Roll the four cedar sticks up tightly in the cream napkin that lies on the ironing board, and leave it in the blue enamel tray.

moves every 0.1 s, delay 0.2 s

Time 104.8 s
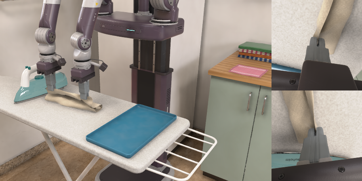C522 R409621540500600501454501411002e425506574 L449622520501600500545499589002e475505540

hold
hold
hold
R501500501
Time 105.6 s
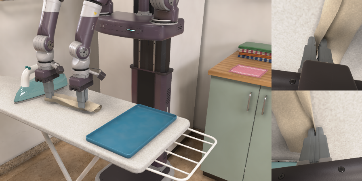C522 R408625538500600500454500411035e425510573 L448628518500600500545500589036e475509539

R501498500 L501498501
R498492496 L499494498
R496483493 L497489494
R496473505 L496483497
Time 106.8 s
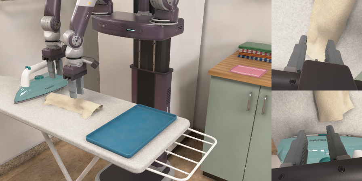C522 R413609566500600499447499415036e426485588 L439619528500600499545501589036e470502549

R518496536501506500500 L488499521
R510498521 L493499512
hold
hold
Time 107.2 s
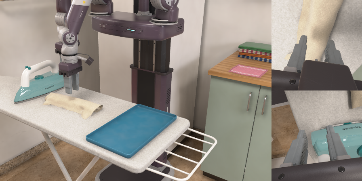C522 R422608584500600499438499421036e428481593 L433618538500600499545501589036e467502555

R502499499
hold
R502499501500501500500
hold
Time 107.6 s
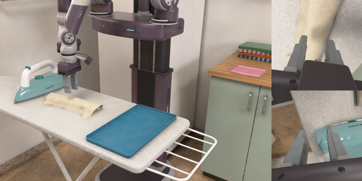C522 R422608584500600500438500421036e428481593 L433619538500600500545500589036e467502555

R501499501500500500500
hold
hold
hold
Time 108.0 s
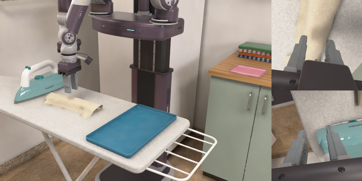C522 R422608584500600500438500422036e428481593 L433619538500600500545500589036e467502555

L501499501
L501501501500500500539
L502506502
L502511502
L502513502
L502516501
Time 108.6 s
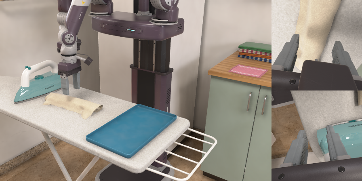C522 R422608584500600500438500422036e428481593 L433620538500600500545500589075e466504555

L501519501
L501522501
L501523500
L501518500
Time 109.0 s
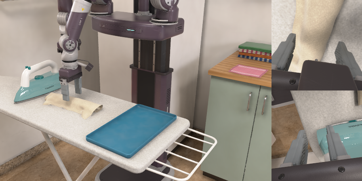C522 R422608584500600500438500421036e428481593 L434628539501600500545500589075e465511554

hold
L501501501
hold
hold
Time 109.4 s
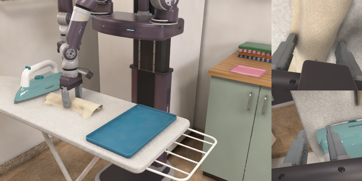C522 R422608584500600500438500421036e428481593 L434634539500600500545500589075e464516554

L501499500500500500476
hold
hold
hold
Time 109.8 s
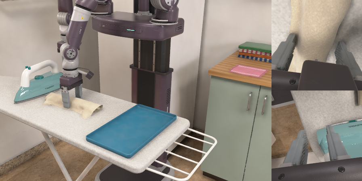C522 R422608584500600500438500421036e428481593 L434634539500600500545500589057e464516554

hold
hold
L501499500500500501497
L501499500500500501508
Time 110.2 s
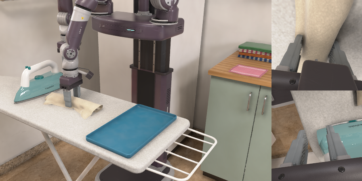C522 R422608584500600500438500421036e428481593 L434634539500600500545500589051e464516554

L501499501500500500508
hold
L501499501500500500497
hold
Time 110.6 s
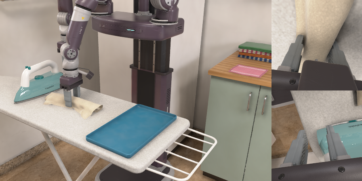C522 R422608584500600500438500421036e428481593 L434634539500600500545500589047e464515554

L501499500500500500497
hold
L501499500500500500497
hold
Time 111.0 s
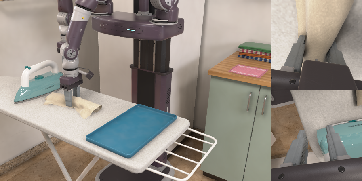C522 R422608584500600500438500421036e428481593 L434634539500600500545500589042e464515554

L501500500500500500497
hold
L501499501500500500497
L501499501
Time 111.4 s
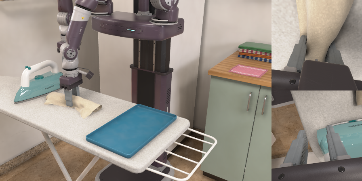C522 R422608584500600500438500421036e428481593 L434634539500600500545500589036e464516553

L501500501500500501497
hold
hold
hold
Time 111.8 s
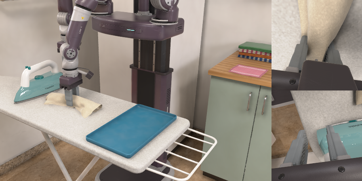C522 R422608584500600500438500421036e428481593 L434634539500600500545500589032e464515554

L502488500
L502475500500499500500
L503465499500495500500
L507463496500489500497
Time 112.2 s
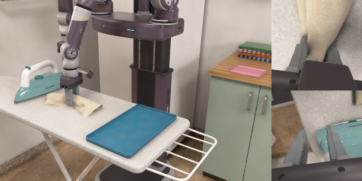C522 R422608584500600500438500421036e428481593 L434631539499600500545501589032e465511554

L518472487500482500500
L529484478501477499500
L538493470501473499497
L543498467500473500500
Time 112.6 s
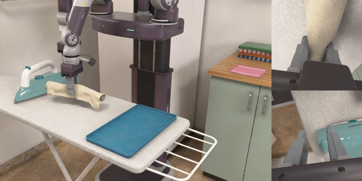C522 R422608584500600500438500421036e428481593 L440618534500600500522500597029e471500551

L545500467500473500500
L545500466500473500500
L546499466500473499500
L546499466500473499500
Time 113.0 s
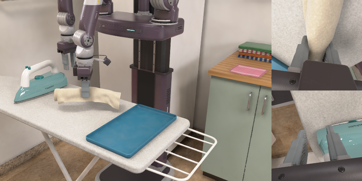C522 R422608584500600500438500421036e428481593 L456618521499600500488499599029e481497539

L545500466499473499500
L544500466499473499500
L543502468500475500500
L541506470500477500500
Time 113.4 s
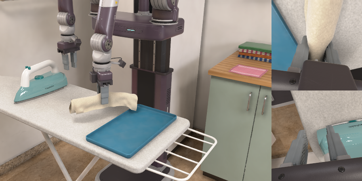C522 R423608584500600500438500421036e428481593 L476618505500600500447499585029e493497529

L538511473499482499500
L533514476499487499500
L531516479499489499500
L529517481499490499500
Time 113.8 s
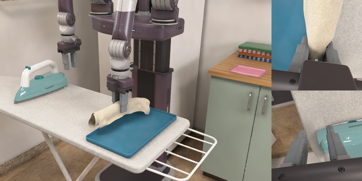C522 R423608584500600500438500421036e428481593 L490622494499600501427499569029e504502520

R500500501 L523515484499493500500
L517513488
L513511491499499500500
L511510493
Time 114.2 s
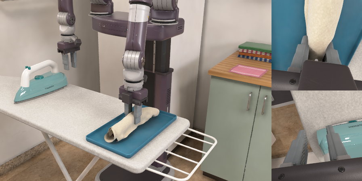C522 R423608584500600500438500421036e428482593 L501630486499600500419499559029e511509515

L508508496
hold
hold
hold
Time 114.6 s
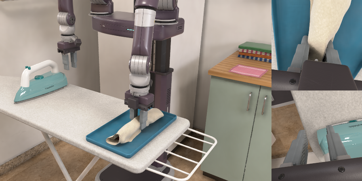C522 R422608584500600500438500422036e428482593 L504630483499600500419499559029e513511514

hold
L501508502500500499533
hold
hold
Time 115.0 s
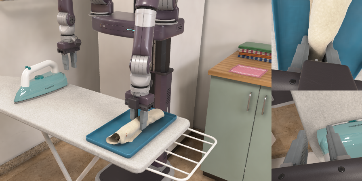C522 R422608584500600500438500421036e428482593 L504630483499600500419499559029e513511513

hold
L500501503
L501490503
L501475502
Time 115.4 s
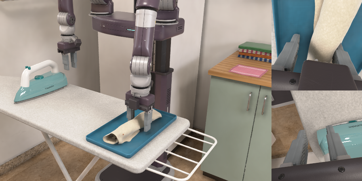C522 R422608584500600500438500421036e428482593 L504631483499600501419498558061e513511513

L500459501
L500452502
L500450502
L500454502
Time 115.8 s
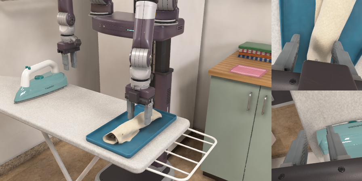C522 R423608584500600500438500422036e428481593 L504617483499600500419500559061e514498517

L499463502
L499473501
L500486501
hold
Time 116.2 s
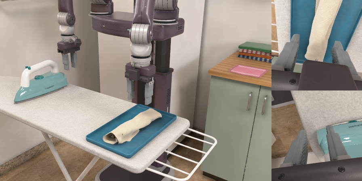C522 R423608584500600500438500421036e428482593 L504601484500600500419500559061e515486523

hold
hold
hold
hold
L499500502
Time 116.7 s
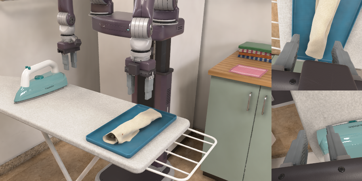C522 R423608584500600500438500421036e428482593 L504600484500600500419500559061e515485523

hold
hold
hold
hold
hold
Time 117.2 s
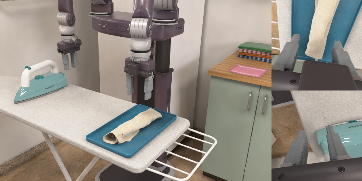C522 R423608584500600500438500421036e428482593 L504600484500600500419500559061e515486523

hold
hold
hold
hold
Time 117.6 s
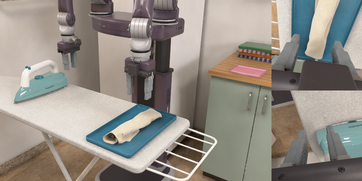C522 R423608584500600500438500421036e428482593 L504600484500600500419500559061e515486523

hold
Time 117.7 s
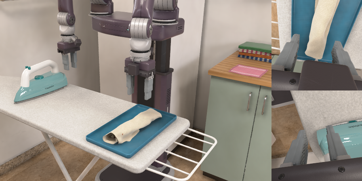C522 R423608584500600500438500421036e428482593 L504600484500600500419500559061e515486523

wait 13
R500499501
done
